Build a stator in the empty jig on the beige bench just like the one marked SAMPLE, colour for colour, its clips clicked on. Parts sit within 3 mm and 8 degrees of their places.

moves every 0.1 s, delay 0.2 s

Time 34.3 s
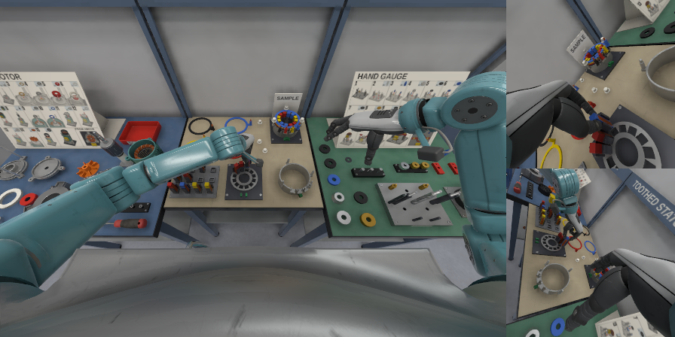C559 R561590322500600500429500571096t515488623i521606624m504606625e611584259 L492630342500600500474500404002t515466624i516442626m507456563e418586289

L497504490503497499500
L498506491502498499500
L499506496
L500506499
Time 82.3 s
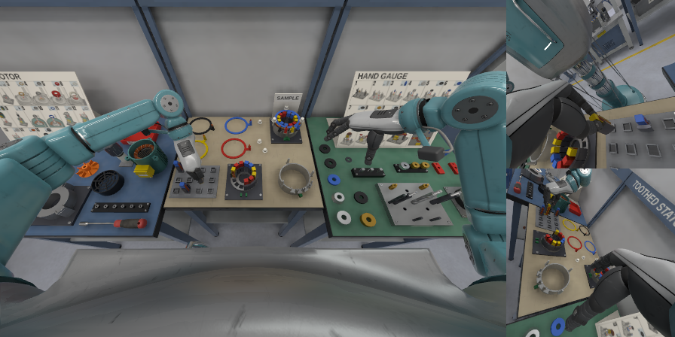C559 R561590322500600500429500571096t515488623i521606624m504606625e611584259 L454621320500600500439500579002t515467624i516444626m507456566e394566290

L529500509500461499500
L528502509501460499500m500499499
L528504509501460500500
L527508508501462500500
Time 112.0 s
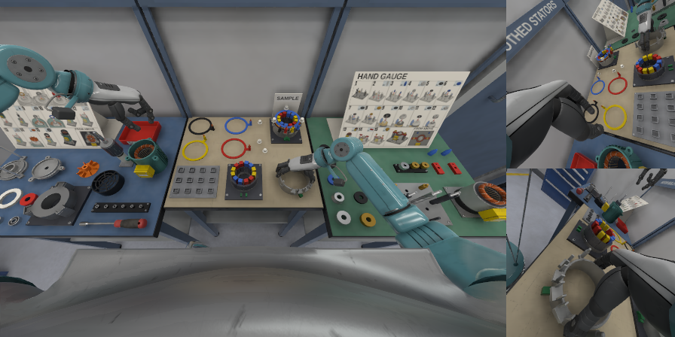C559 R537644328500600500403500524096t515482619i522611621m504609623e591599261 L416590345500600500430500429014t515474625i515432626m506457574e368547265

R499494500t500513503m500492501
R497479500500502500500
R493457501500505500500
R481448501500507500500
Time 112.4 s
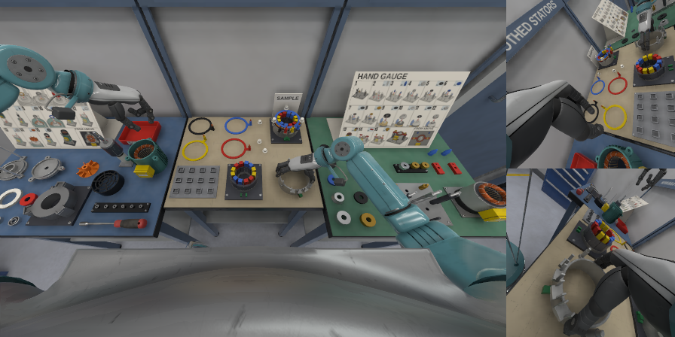C559 R536641328500600500403500525096t516483620i521612621m504610623e592598262 L416590345500600500430500429014t515474625i515432626m506457574e368547264

R463455502500509500500t498511503m501491502e480503517
R449470502500510500500
R441483502500510501500
R440492502500510501500
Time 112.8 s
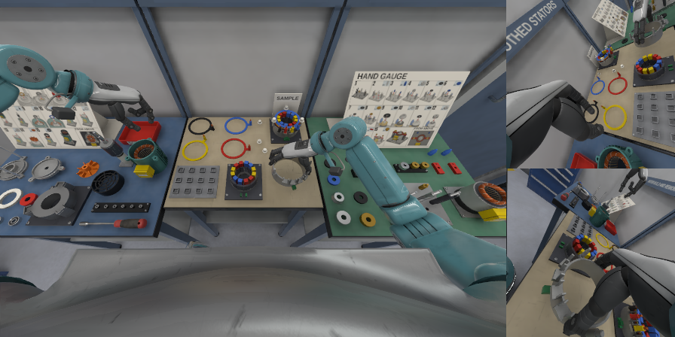C559 R523623328501600500407501537096t516482620i521612621m504610624e585598268 L416590345500600500430500429014t515474625i515432626m506457574e368547265

R440497502500510501500
R446500502500509500500e466500514
R456502502501507500500e480494516
R469509501501505500500e493492514
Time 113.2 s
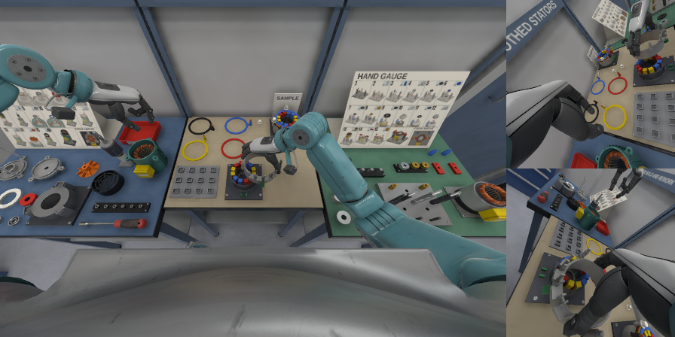C559 R498621329500600499413501550096t516482620i522612621m504610624e568600274 L416590345500600500430500429014t515474625i515432626m506457574e368547265

R480519500500503501500e501494508
R490520500500502501500e503499502
R497511500
hold
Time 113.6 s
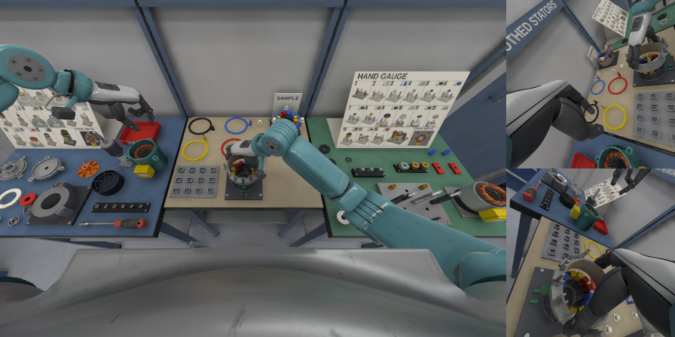C559 R488627330500600500416500555096t516482620i522612621m504610624e566598279 L416590345500600500430500429014t515474625i515432626m506457574e368547265

hold
hold
R501502500500499500500t497511502i499486504m501491501
R500505499499498499500
R500509499
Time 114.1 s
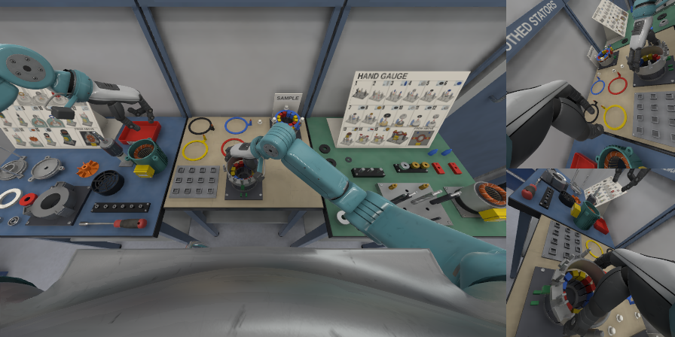C559 R488628330500600500416500555096t516482620i522612621m504610624e566598278 L416590345500600500430500429014t515474625i515432626m506457574e368546265

R500511499
R500515499
R500517500t499510503i499485505m500489502
R500517500
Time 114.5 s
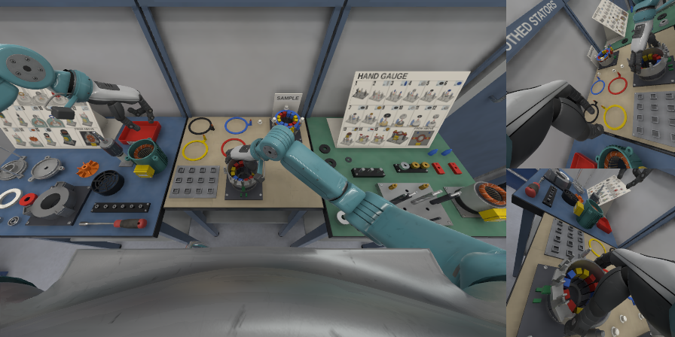C559 R488632329501600499416501554096t515483620i522612621m505610623e566599277 L416590345500600500430500429014t515474625i515432626m506457574e368546265

R500514500
R500510500
R500506500500501500500i498487504m501491501
R501503500500503500500
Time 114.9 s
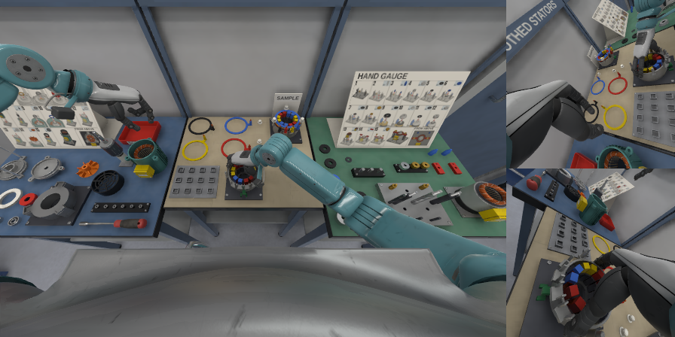C559 R488639329501600499416501554096t515481620i522611621m504609624e566600275 L416590345500600500430500429014t515474625i515432626m506457574e368546265

R501501500500504500500
R500503500500501500500
R500506500500498499500
hold
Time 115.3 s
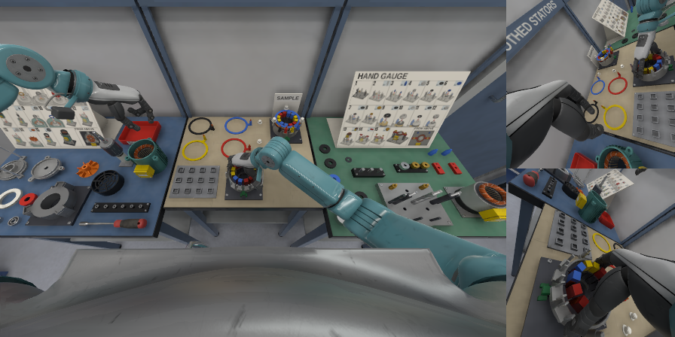C559 R488640329500600499417501556096t514481620i521611621m504609624e566600274 L416590345500600500430500429014t515474625i515432626m506457574e368546265

R501501500500499500500
hold
hold
R501501500t498508502i499490503m500493501
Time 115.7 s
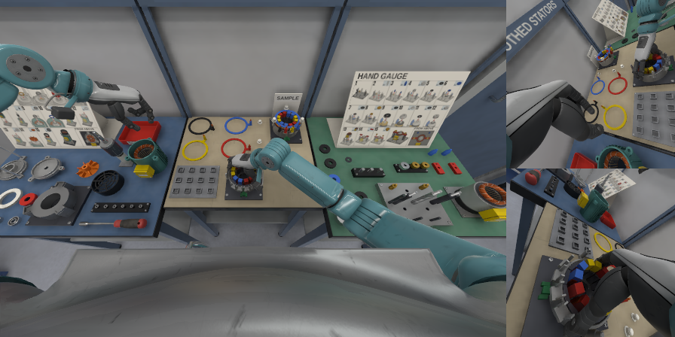C559 R488642329500600499416501554096t515481620i521611621m504609624e566600275 L416590345500600500430500429014t515474625i515432626m506457574e368546265

Rt500503501i500497502m500498501
Rt500499500i500501500m500501500
R500501500t500498499i500500499m500501499
Rt500498498i500501499m500501498
Rt500498498m500502498
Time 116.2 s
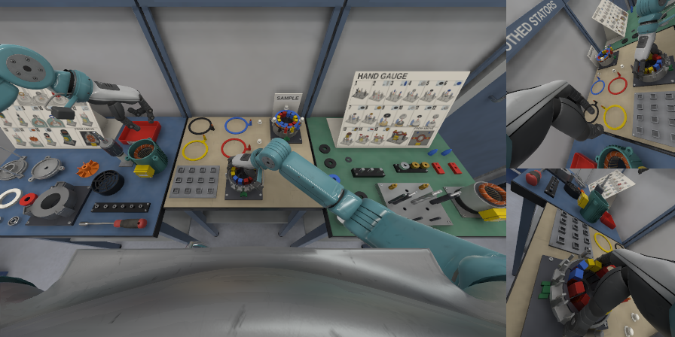C559 R488642329500600499416501554096t516480619i522614620m504611624e566600275 L416590345500600500430500429014t515474625i515432626m506457574e368546265

Rt499496497i499505496m500507495
Rt502490494i499509493m500512492
Rt499493496i500508494m500510493
Rt498495497i500505496
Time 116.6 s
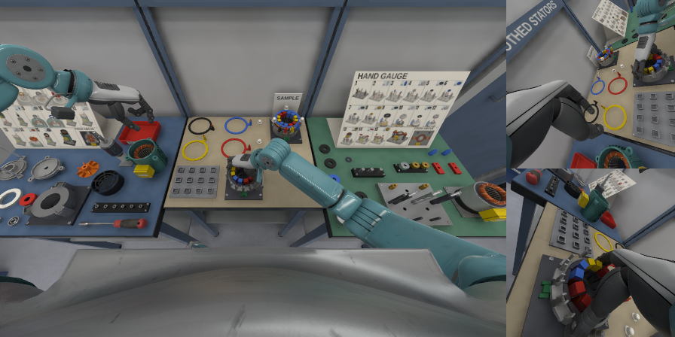C559 R488642329501600499416501554096t516475616i521618617m504618618e566600275 L416590345500600500430500429014t515474625i515432626m506457574e368546265

Rt499499499
Rt500500499
R500499500
R500497500
R500490500
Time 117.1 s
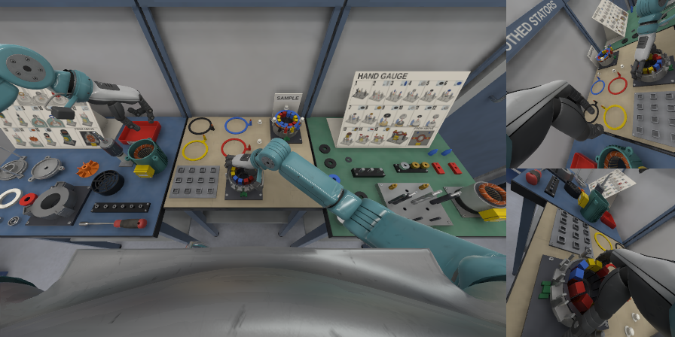C559 R488642329501600499416501554096t515470612i521623613m504624614e566600275 L416590345500600500430500429014t515474625i515432626m506457574e368546265

R500469500
R504450500
R523452499500502500500
R545463499500504500500
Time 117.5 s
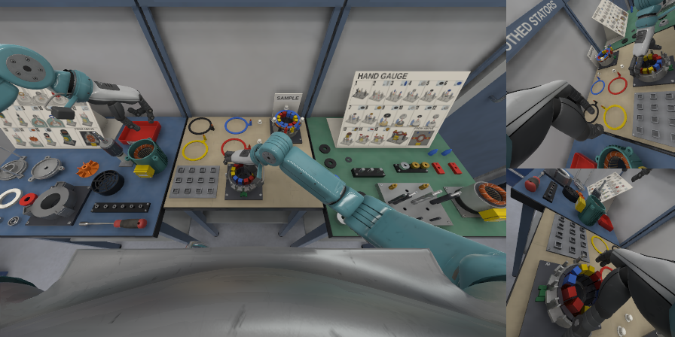C559 R489630329500600500416501554096t515470612i521623613m504624614e567598278 L416590345500600500430500429014t515474625i515432626m506457574e368546265

R557470499500505500500
R558472498500504500500
R557472498499504500500
R558472499499505499500
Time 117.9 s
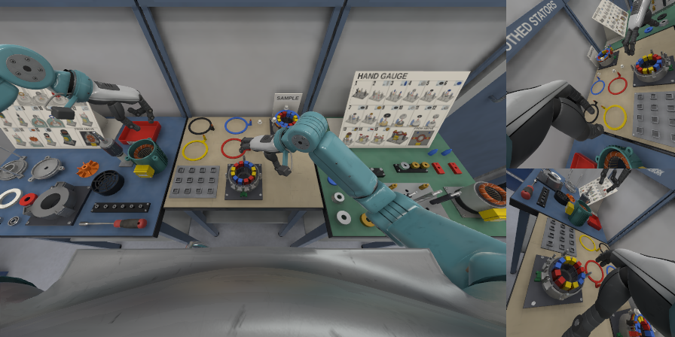C559 R509615329500600501420500559096t515470612i521623613m504624614e583595276 L416590345500600500430500429014t515474625i515432626m506457574e368546265

R559472499499505499500
R558472498500505500500
R558472498500505500500
R558472498499504500500
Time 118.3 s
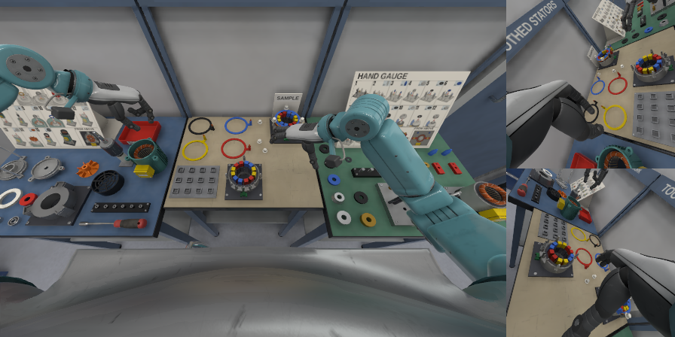C559 R534603328500600501424499565096t515470612i521623613m504624614e600587271 L416590345500600500430500429014t515474625i515432626m506457574e368546264

R558471499499504500500
R554473499500504500500e528477481
R534483499500503499500
R512494500
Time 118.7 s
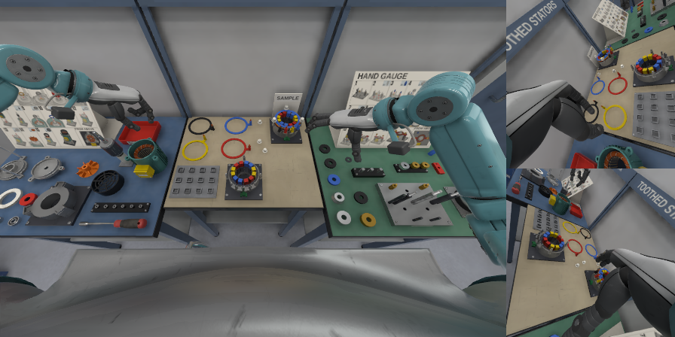C559 R558591327499600501428499569096t515470612i521623613m504624614e615577262 L416590345500600500430500429014t515474625i515432626m506457574e368546265

hold
hold
hold
B504500498
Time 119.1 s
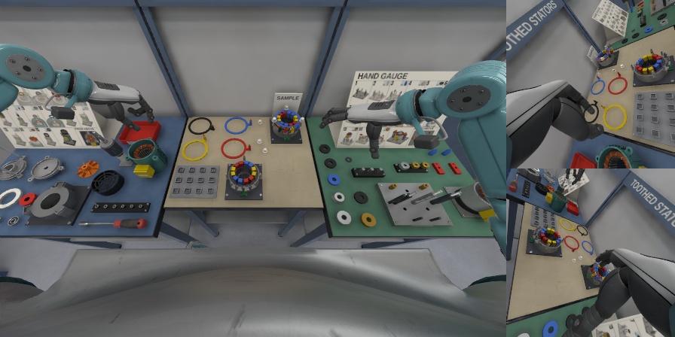C559 R561589327500600500429500570096t515470612i521623613m504624614e616576262 L416590345500600500430500429014t515474625i515432626m506457574e368546264

B517499492
B532498484
B544498478
R501502503 B550497475
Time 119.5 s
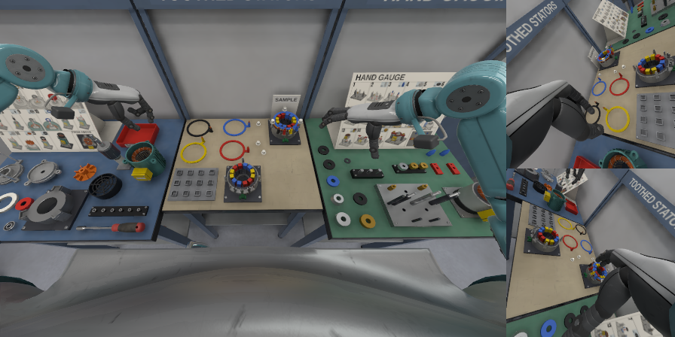C558 R561589328500600501429500570096t515470612i521623613m504624614e617576263 L416589345500600501430501429014t515474625i515432626m506457574e368547266

B547497476
B536498482
B520499490
L499499497500500500500
